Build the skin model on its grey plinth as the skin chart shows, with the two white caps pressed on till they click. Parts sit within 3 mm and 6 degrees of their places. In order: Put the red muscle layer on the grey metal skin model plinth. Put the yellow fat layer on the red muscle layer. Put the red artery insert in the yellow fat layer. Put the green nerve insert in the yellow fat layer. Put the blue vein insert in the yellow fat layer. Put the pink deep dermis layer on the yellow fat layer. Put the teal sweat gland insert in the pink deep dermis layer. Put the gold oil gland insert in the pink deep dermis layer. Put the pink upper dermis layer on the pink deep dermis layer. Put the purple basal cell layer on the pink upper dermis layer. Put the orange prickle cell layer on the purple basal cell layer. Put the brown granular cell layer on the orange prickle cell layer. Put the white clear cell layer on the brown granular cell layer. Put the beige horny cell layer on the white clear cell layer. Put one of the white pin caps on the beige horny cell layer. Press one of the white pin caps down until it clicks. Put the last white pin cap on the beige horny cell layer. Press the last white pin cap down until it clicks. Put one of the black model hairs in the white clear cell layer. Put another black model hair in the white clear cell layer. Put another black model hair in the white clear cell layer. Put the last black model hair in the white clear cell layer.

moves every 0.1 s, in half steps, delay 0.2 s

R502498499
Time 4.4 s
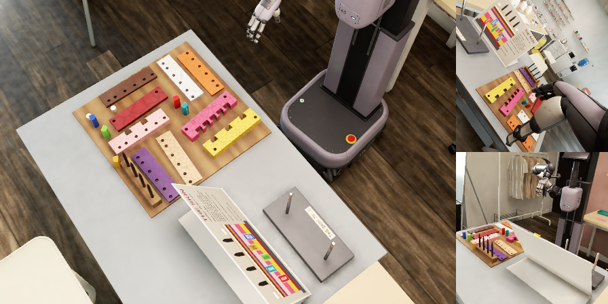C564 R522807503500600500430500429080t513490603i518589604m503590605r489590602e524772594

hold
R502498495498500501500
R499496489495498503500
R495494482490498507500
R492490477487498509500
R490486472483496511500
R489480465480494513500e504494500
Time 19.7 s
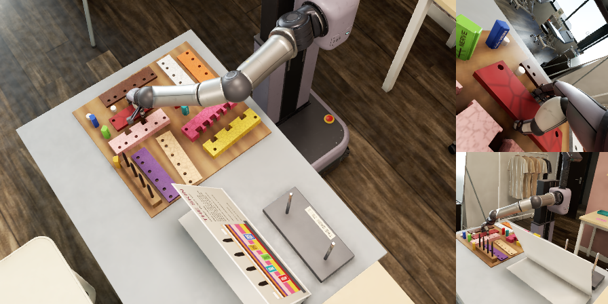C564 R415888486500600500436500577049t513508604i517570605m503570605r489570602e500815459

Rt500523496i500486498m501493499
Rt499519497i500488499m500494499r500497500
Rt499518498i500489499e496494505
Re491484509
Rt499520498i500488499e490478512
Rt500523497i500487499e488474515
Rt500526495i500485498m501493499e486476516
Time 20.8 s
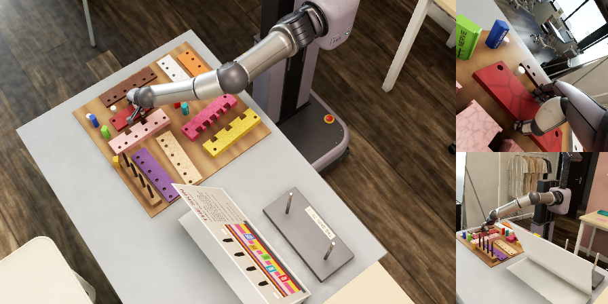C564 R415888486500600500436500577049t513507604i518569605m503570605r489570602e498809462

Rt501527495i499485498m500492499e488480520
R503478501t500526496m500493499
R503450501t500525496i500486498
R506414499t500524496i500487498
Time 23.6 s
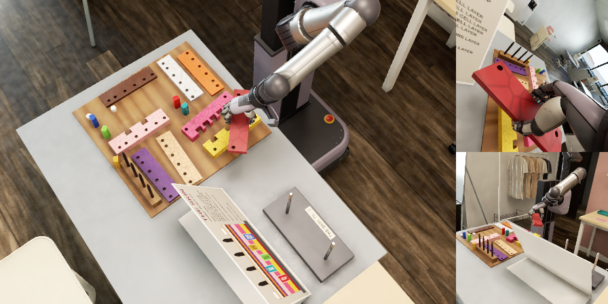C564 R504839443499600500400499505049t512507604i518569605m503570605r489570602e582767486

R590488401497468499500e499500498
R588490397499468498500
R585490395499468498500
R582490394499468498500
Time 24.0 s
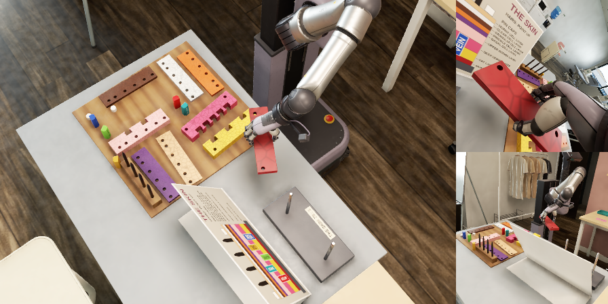C564 R520838426499600501401499486049t513507604i518569605m503570605r489570602e583766489

R577490392499468498500
R574488391499468498500
R570490389499470498500
R568488388497470499500
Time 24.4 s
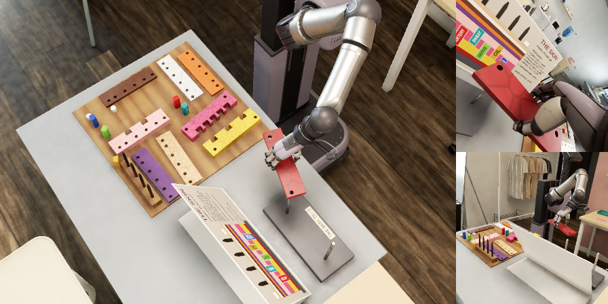C564 R533836409499600501405500469049t513507604i518569605m503570605r489570602e583769483

R568490388497470499500
R562498395497472499500
R554512409499474498500
R539528432499480498500
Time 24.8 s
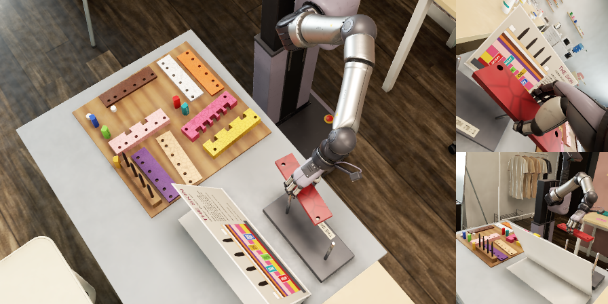C564 R546835386500600501413500450049t513507604i518569605m503570605r489570602e580774473

R522542459
R510538484
hold
R499506503498500501500
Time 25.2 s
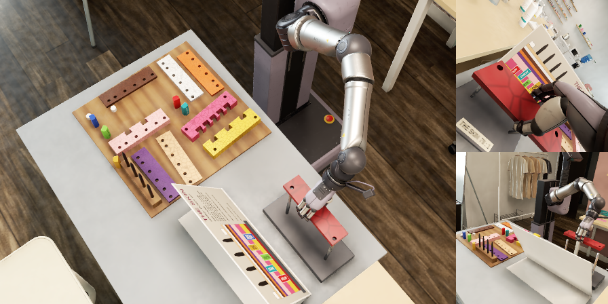C564 R553841374500600501419501441049t513507604i518569605m503570605r489570602e577781464

R499498503
hold
hold
hold
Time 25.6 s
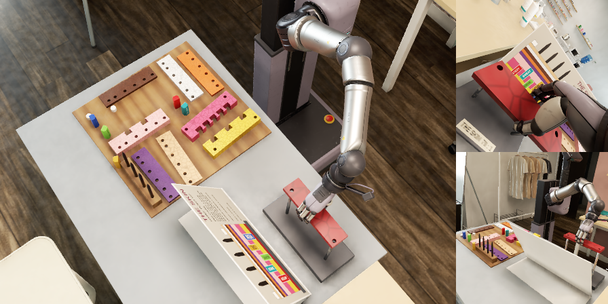C564 R553843374500600500419500441049t513507604i518569605m503570605r489570602e577783463

hold
hold
R500496504
R498494505
hold
R500496504
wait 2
R504504503500498500500
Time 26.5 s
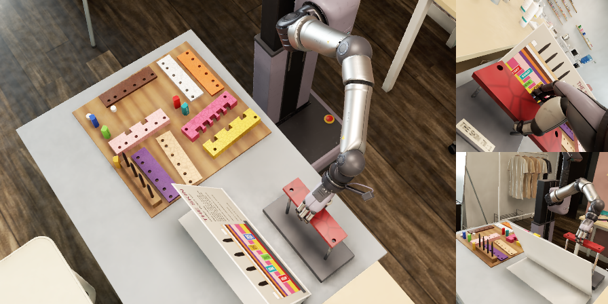C564 R553843374500600500419500441049t513507604i518569605m503570605r489570602e577783463

R505510502
R504514503
R502512504498498501500
R502512504
R502510504
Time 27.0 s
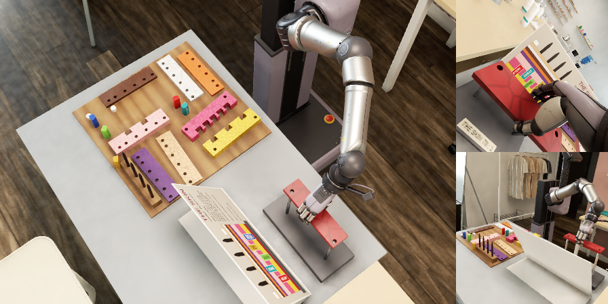C564 R553845374500600500420500440049t513507604i518569605m503570605r489570602e578783463

hold
Rt501525496i499486498r501496499
hold
hold
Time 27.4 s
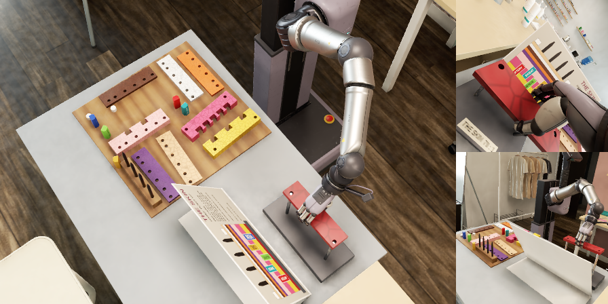C564 R553847374499600500420499439049t513507604i518569605m503570605r489570603e578784463

R502490504
R502482504
R502474504
R500474504
R499480503
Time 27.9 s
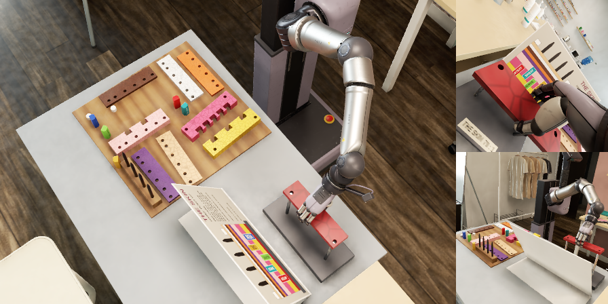C564 R553846374500600500421499439049t512507604i517569605m503570605r490570602e578784463

hold
hold
hold
hold
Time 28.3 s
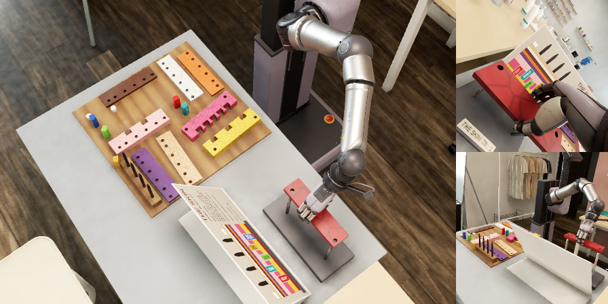C564 R553843374499600500421499439049t513507604i517569605m503570605r490570602e578783463

R500504504
R500510504501500497500
R500514504
R499512503
R499510503
R501508502
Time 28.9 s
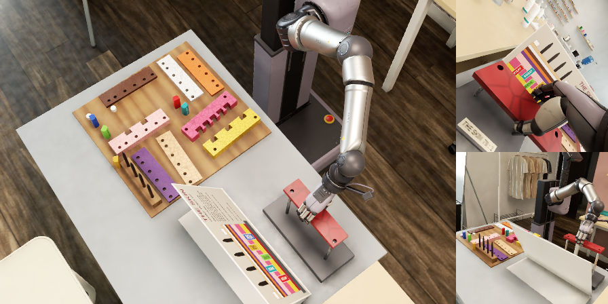C564 R553845374500600500420500439049t513507604i517569605m503570605r490570602e578783463

R502506504
hold
hold
hold
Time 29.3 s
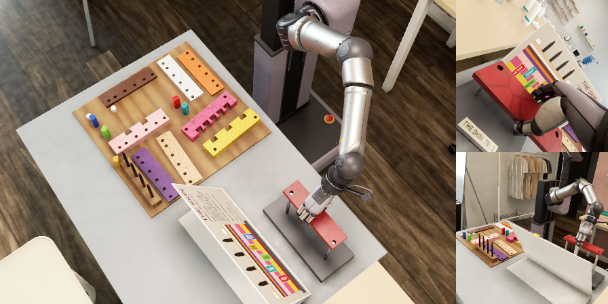C564 R553847374501600500420501439049t513507604i517569605m503570605r490570602e578784462

R502514504498498501500
R502536504
R502568504
R501592502
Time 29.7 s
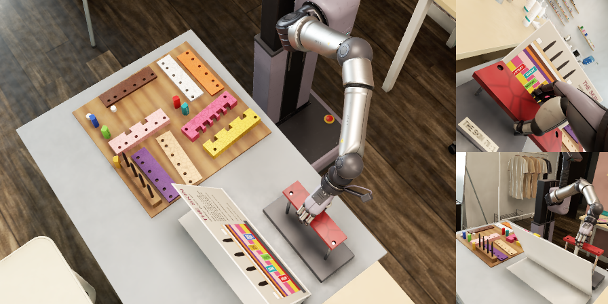C564 R553849374500600500421500439049t513507604i517569605m503570605r490570602e578784462

R501610502
R501614502
R502608504
R502598504
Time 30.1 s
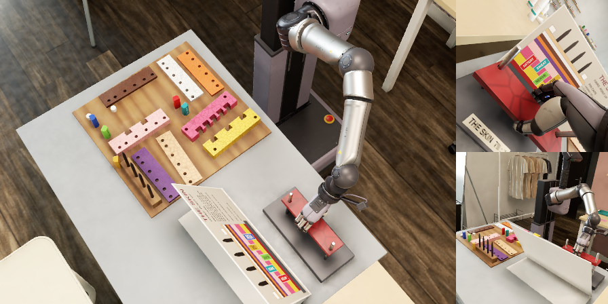C564 R553865374500600500421500439049t513507604i517569605m503570605r490570602e580791459

R502574504
R500548504
R500522504
hold
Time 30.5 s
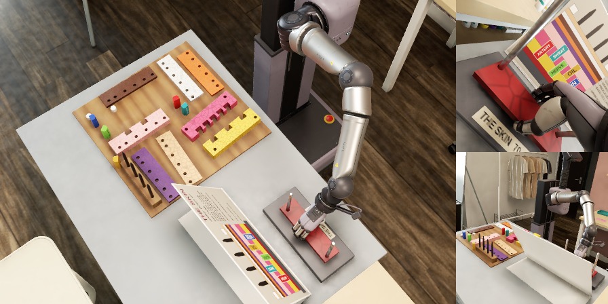C564 R553882374500600500421500439049t513507604i517569605m503570605r490570602e581801455

R501498502
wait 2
Rt500519498i500489499m500494499r500498500
Rt500506500i500496500m500498500r500499500
Rt500499500i500501500m500501500r500501500
Rt500498500i500502500m500502500r500502500
Rt500497500i500503500m500503500r500504500
Rt500496500i500504500m500504500r500505500
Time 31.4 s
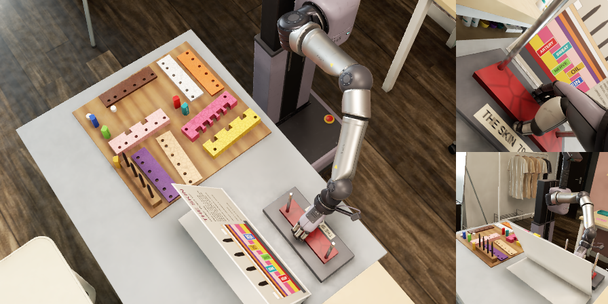C564 R553884374500600500421500439053t513506605i517571605m503571605r490571602e581803455

Rt500495500i500506500m500506500r500506500
Rt500497500
hold
hold
